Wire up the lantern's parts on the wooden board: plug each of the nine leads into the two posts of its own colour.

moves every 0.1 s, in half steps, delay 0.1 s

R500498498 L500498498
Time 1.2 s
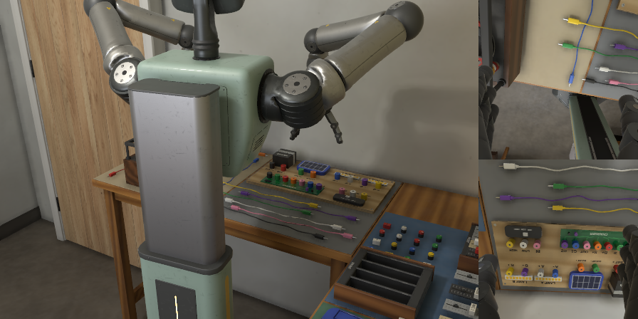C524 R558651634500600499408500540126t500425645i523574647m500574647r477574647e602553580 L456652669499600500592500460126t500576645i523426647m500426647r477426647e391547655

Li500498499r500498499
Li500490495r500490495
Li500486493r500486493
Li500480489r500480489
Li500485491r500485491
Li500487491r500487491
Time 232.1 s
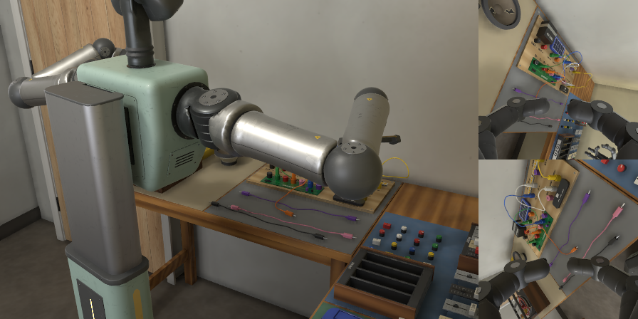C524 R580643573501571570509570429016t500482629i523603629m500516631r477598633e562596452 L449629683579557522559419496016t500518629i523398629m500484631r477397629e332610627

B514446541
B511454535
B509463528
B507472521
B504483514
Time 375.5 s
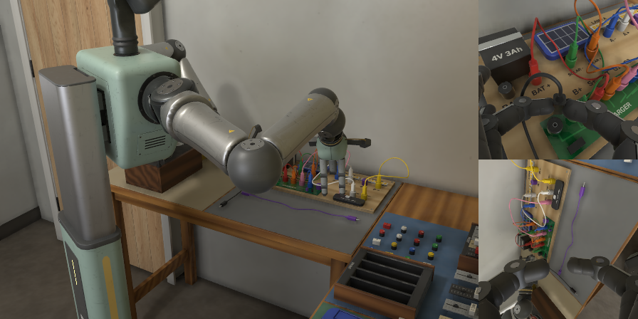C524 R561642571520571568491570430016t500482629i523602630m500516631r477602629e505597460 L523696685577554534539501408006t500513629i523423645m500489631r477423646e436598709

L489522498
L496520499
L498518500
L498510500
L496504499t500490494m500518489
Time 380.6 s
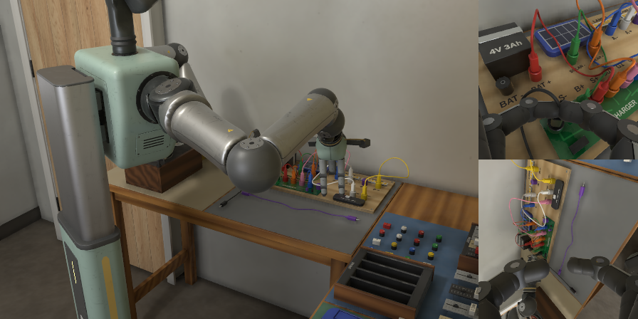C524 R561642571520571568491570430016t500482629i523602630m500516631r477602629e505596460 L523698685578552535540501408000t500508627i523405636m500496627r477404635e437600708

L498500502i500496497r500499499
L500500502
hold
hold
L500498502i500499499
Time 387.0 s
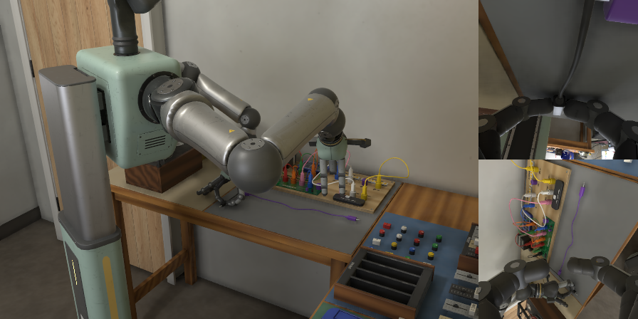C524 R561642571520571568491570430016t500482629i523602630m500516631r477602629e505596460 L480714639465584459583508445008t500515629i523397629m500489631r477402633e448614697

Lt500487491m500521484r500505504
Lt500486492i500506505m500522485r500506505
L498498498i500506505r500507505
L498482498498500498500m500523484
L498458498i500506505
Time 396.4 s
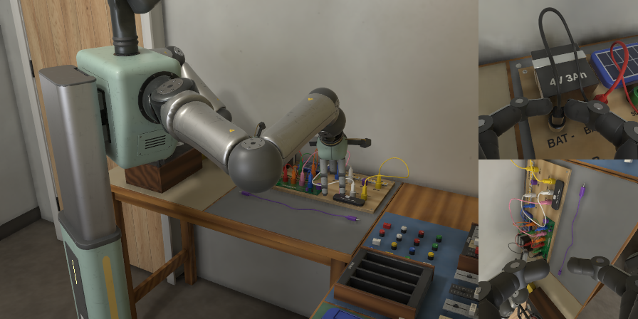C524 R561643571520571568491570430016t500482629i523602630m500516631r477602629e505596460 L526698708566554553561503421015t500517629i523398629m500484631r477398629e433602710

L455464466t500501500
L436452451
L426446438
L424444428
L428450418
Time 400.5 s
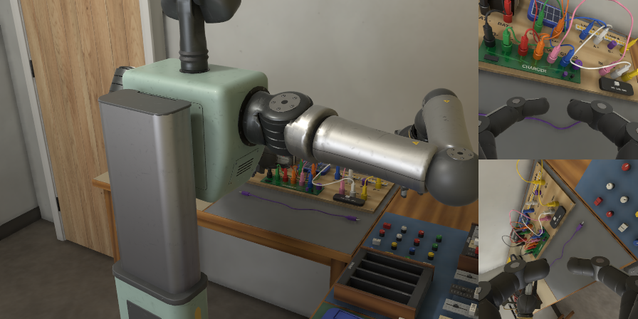C524 R605642568496571571515570431016t500482629i523602630m500516631r477602629e589596445 L533682638557562554582464455017t500518629i523397629m500484631r477398629e421638644

L575522486452488480500
L574524482448486485500
L572524481445482488500
L567522480443478490500
L562520474442476494500
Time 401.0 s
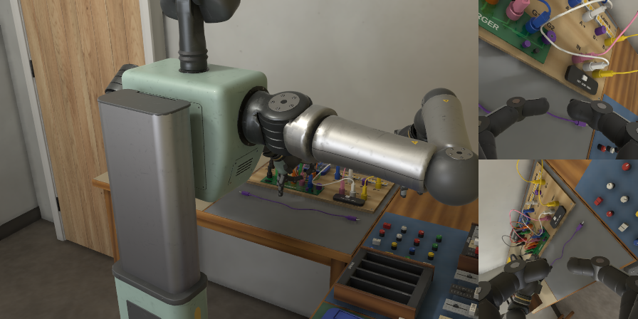C524 R605643568496571571515570431016t500482629i523602630m500516631r477602629e589596445 L554689633561574530579439491017t500518629i523397629m500484631r477398629e437657627

L560518471440474497500
L555516468441472501500e594512448
L551514468444470504500e591500453
L546512465443468508500e590486459
L540508464445468512500e584476470
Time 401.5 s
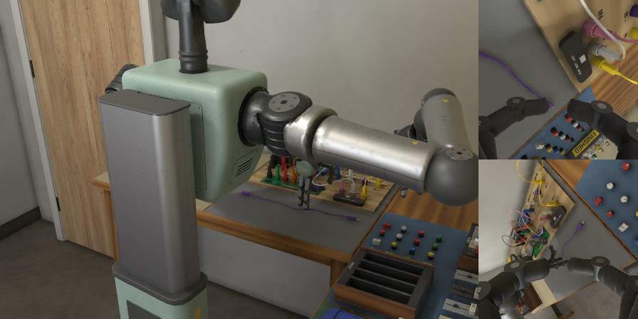C524 R605642568496571571515570431016t500482629i523602630m500516631r477602629e589596445 L571694624556583501574449545017t500518629i523397629m500484631r477398629e461659614

L538506463446468514500e581470475
L536506461446468516500
L530506462447468520500
L524510467449466521500
L517530472464476517500
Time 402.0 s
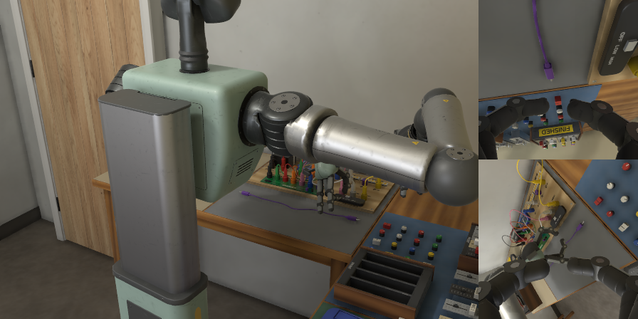C524 R605642568496571571515570431016t500482629i523602630m500516631r477602629e589596445 L581696614546585474558493581017t500518629i523397629m500484631r477398629e480650609

L511552480481488509500
L504552489492494503500
L499540496
L496522501
L496506501
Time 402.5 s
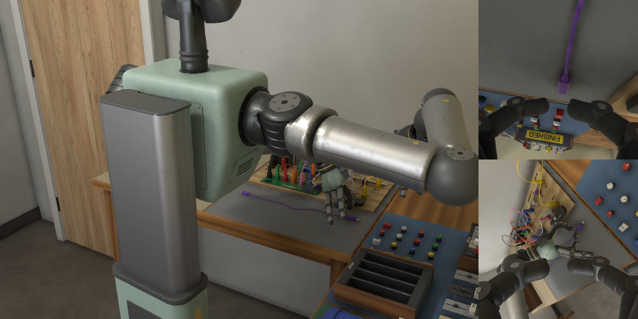C524 R605642568496571571515570431016t500482629i523602630m500516631r477602629e589596445 L583708610543584466550509586017t500518629i523397629m500484631r477398629e481649608

hold
hold
L498498498
L502502498
L505504495
L507504495
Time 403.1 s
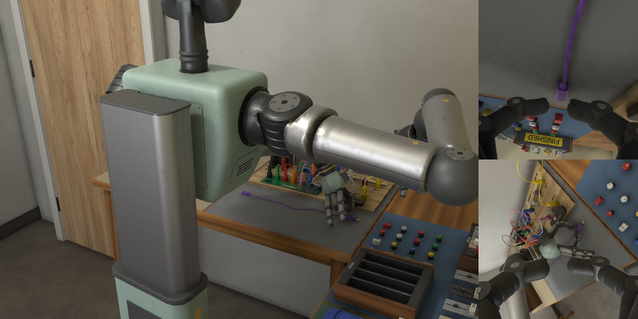C524 R605642568496571571515570431016t500482629i523602630m500516631r477602629e589596445 L584709610543584466550508586017t500518629i523397629m500484631r477398629e481649608

L506504497502498498500
L502504500
L498508500
L498508500
L498510498
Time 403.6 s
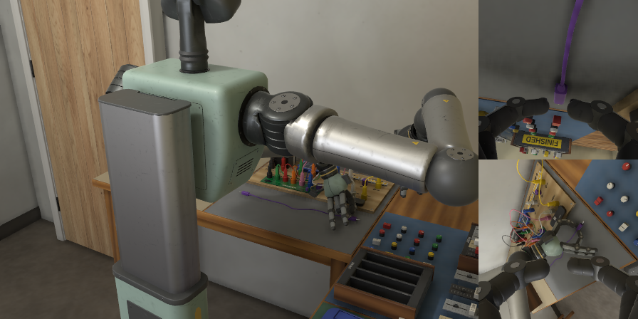C524 R605642568496571571515570431016t500482629i523602630m500516631r477602629e589596445 L585711609544584467550507586017t500518629i523397629m500484631r477398629e482649607

L498510498
L496508499
L496508499
L496510501
L496496499
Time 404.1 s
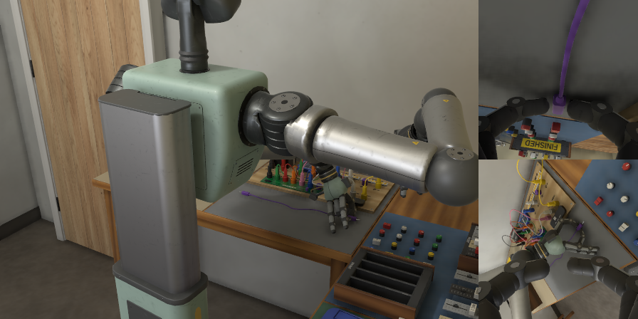C524 R605642568496571571515570431016t500482629i523602630m500516631r477602629e589596445 L585714609545583467550507586016t500517628i523397629m500484631r477398629e482649607

L496496499
hold
hold
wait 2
L498498498t500498501m500502500
L498500498t500495500m500505500
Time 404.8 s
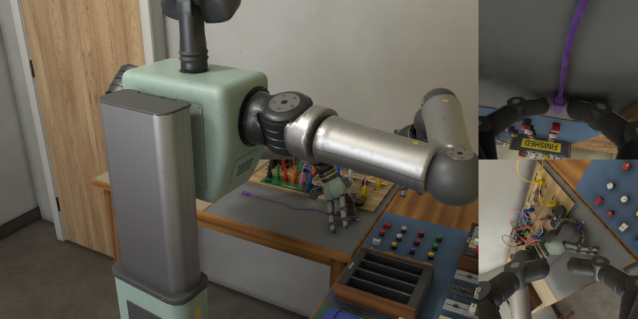C524 R605642568496571571515570431016t500482629i523602630m500516631r477602629e589596445 L585714609544584467550507586016t500517629i523397629m500484631r477398629e481649607

hold
Lt500496500m500505500
Lt500501500m500501500
Lt500497498i500503502m500509495r500501501
Lt500491494i500506505m500517488r500503503
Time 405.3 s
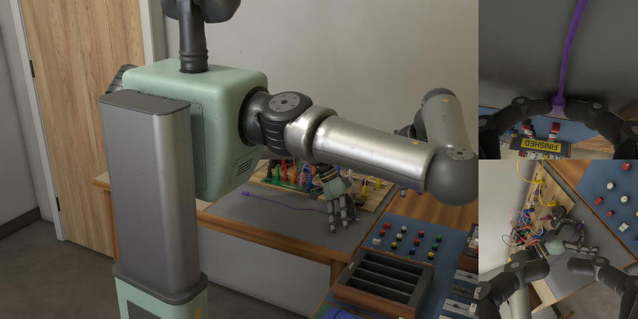C524 R605642568496571571515570431016t500482629i523602630m500516631r477602629e589596445 L585714609544584467550507586009t500514628i523398629m500488631r477398629e482649607

Lt500486491i500506505m500522484r500505504
Li500506505r500506505
Lt500485491i500506505m500522485r500506505
L498496500i500506505r500506505
L498482500r500507505
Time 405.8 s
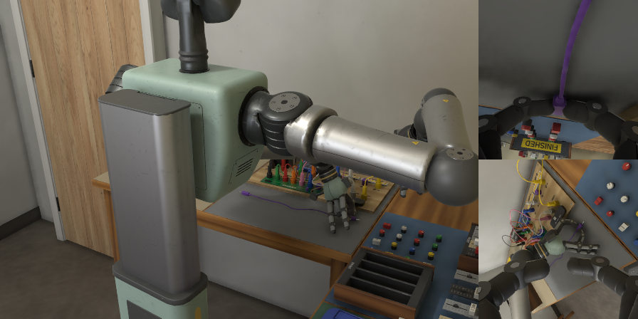C524 R605642568496571571515570431016t500482629i523602630m500516631r477602629e589596445 L585714609544584467550508586006t500513628i523399631m500489630r477405635e482649607

L498462500504500499500i500506505r500507504
L495438505518506501500t500487492i500506505m500521486r500507504
L490424510533516502500t500491494i500507505m500516490r500507504
L483428519547522504500t500493496i500507505m500512493r500507504
L477442529558528506500t500492495i500506504m500514492r500507504
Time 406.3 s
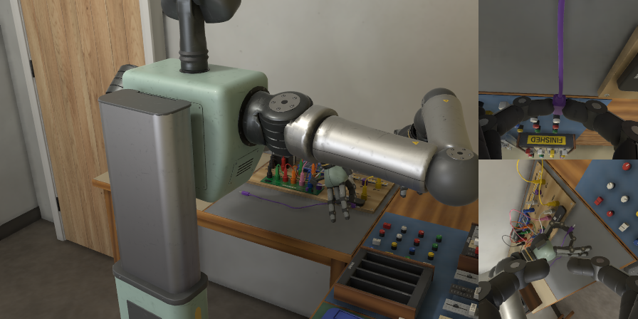C524 R605642568496571571515570431016t500482629i523602630m500516631r477602629e589596445 L583699612541590483558489581006t500513628i523410639m500489630r477416642e482648609

L472458536561530511500t500490494i500505503m500517490r500507503
L471470542562530515500t500489493m500519488e509482515
L471478542560532517500t500487492m500521486
L471482540559532522500t500486490i500503501m500523484
L471482540559530524500i500503501e511488496
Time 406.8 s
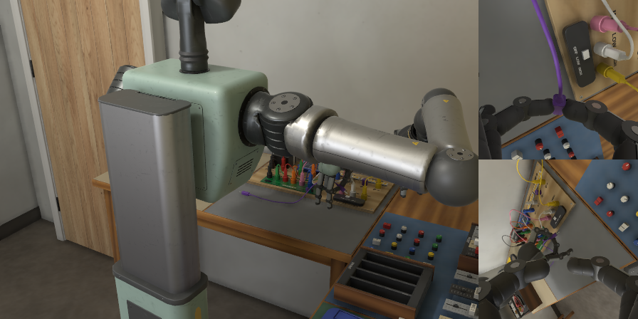C524 R605642568496571571515570431016t500482629i523602630m500516631r477602629e589597445 L576691624529592526581462544006t500513628i523415642m500489630r477423645e483644613

L471484540558528528500t500487492i500503502m500521486e507506482
L468484538559528532500t500490493i500505502m500517489r500500501e501510484
L469482540557526534500t500488492i500504502m500520487e498508498
L468486547555524537500t500487491i500502501m500522485e493498516
L471490554554522539500t500486490i500502501m500523484e493484530
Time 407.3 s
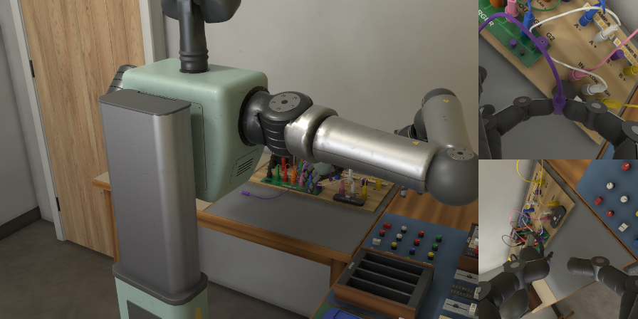C524 R605643568496571571515570431016t500482629i523602630m500516631r477602629e589596445 L569686637517573566597476502006t500513628i523421645m500489630r477422646e482646612

L475498562548518538500r500500499e499466541
L480510569541514533500i500501500e510450541
L487522575524508520500t500487491i500501500m500521486
L496530576509502506500t500489493i500501500m500517489
L499524559t500488492m500520487
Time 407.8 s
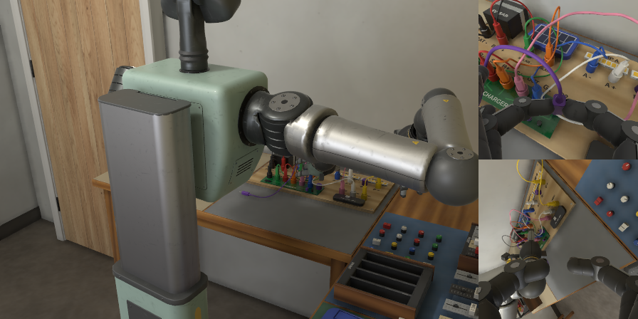C524 R605643568496571571515570431016t500482629i523602630m500516631r477602629e589596445 L565690656509553585599502488006t500513628i523423645m500489630r477423645e484633622

L500516535t500487491m500522485
L498506513r500500501
Lt500490494i500501500m500517490r500502501
L498498498t500493496m500512493
hold
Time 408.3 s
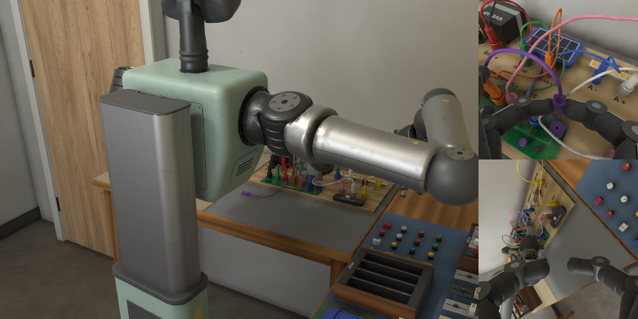C524 R605642568496571571515570431016t500482629i523602630m500516631r477602629e589596445 L565693661509553584599502488006t500513629i523424646m500489630r477424646e484630624

Li500499500r500499500
hold
hold
L495496497
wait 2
L498498498
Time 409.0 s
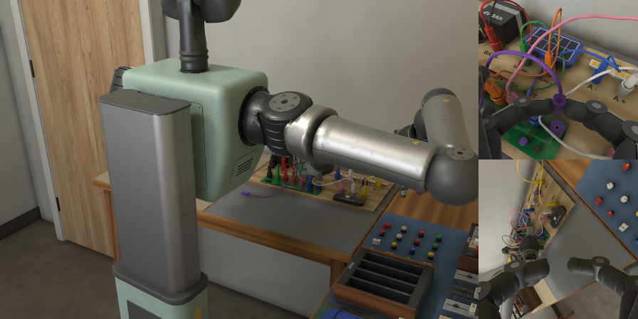C524 R605642568496571571515570431016t500482629i523602630m500516631r477602629e589596445 L565693661509553584599502488006t500513629i523423646m500489630r477423646e484631624

hold
hold
L497516486
L497530474498500502500
L498520480
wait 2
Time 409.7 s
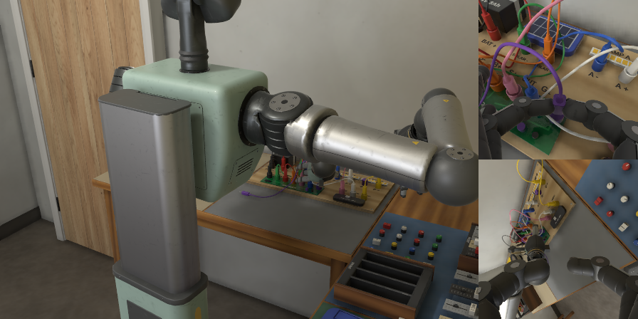C524 R605642568496571571515570431016t500482629i523602630m500516631r477602629e589596445 L566697657508554584599503488006t500513629i523423646m500489630r477423646e485632621

hold
hold
L496500501500500498500t500492495i500499499m500514492r500499499
L496504501t500491495m500515491
L496504501m500516491
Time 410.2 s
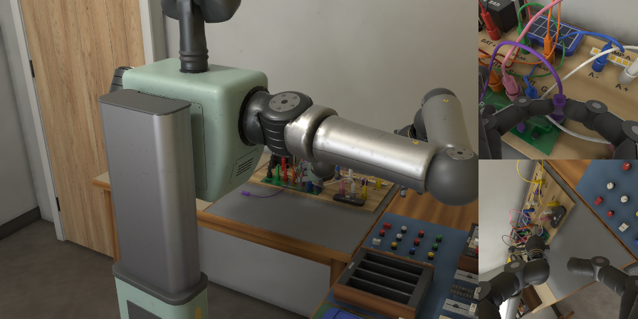C524 R605642568496571571515570431016t500482629i523602630m500516631r477602629e589596445 L566698658509554584599502488006t500513629i523423645m500489630r477423645e485632622

L496506501t500490495
L498516498
L498524498
L498516498
Lt500489493m500519488
